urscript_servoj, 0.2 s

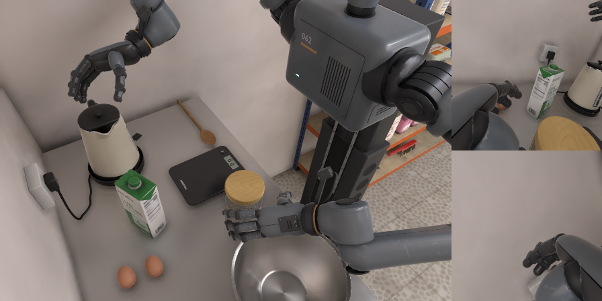R joints -47 135 56 107 -121 27 -35, 635 -152 412, 55 69 -47, 78 -62 -1, 78, tips 17 -1 123, 28 94 125, 6 94 124, -17 94 121. L joints -20 70 -6 124 -75 30 -170, 407 142 186, -9 -77 -63, -99 12 -1, 96, tips 17 31 110, 31 -125 110, 6 -127 112, -20 -126 108. Torso joints 796. Camera 682 470 830, -34 -59 -73, -86 51 -1
servoj([-0.8290, 2.3640, 0.9709, 1.8629, -2.1195, 0.4733, -0.6185]) # right
rq_move(47) # right
set_thumb([0.017, -0.001, 0.123]) # right
set_index([0.028, 0.094, 0.125]) # right
set_middle([0.006, 0.094, 0.124]) # right
set_ring([-0.017, 0.094, 0.121]) # right
servoj([-0.3482, 1.2265, -0.1130, 2.1686, -1.3107, 0.5155, -2.9625]) # left
rq_move(0) # left
set_thumb([0.017, 0.031, 0.110]) # left
set_index([0.031, -0.125, 0.110]) # left
set_middle([0.006, -0.127, 0.112]) # left
set_ring([-0.020, -0.126, 0.108]) # left
set_torso([0.796])

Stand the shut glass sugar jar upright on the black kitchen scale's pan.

servoj([-0.8306, 2.3661, 0.9700, 1.8590, -2.1179, 0.4704, -0.6199]) # right
set_thumb([0.017, 0.000, 0.124]) # right
servoj([-0.3252, 1.2249, -0.1469, 2.1650, -1.3328, 0.5010, -2.9465]) # left
set_thumb([0.017, 0.027, 0.115]) # left
set_index([0.031, -0.119, 0.116]) # left
set_middle([0.006, -0.119, 0.118]) # left
set_ring([-0.019, -0.119, 0.114]) # left
